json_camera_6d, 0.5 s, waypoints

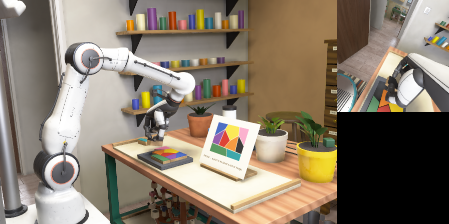R -68 123 1446, -15 99 5, -51 -12 85, 13, tips 25 42 155, 25 88 157, 9 64 89, -14 60 80, -31 60 72. Base. Camera 483, -4 -98 -20
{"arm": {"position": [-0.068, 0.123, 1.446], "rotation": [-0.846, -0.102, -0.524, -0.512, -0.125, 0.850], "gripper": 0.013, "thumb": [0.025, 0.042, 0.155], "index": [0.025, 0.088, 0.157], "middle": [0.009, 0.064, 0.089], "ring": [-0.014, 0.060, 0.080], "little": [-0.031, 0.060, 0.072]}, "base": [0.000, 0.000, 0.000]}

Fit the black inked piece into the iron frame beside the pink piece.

{"arm": {"position": [-0.067, 0.128, 1.449], "rotation": [-0.846, -0.099, -0.523, -0.510, -0.134, 0.850], "gripper": 0.000, "thumb": [0.025, 0.048, 0.153], "index": [0.026, 0.082, 0.155], "middle": [0.009, 0.064, 0.088], "ring": [-0.014, 0.060, 0.079], "little": [-0.031, 0.060, 0.072]}, "base": [0.000, 0.000, 0.000]}
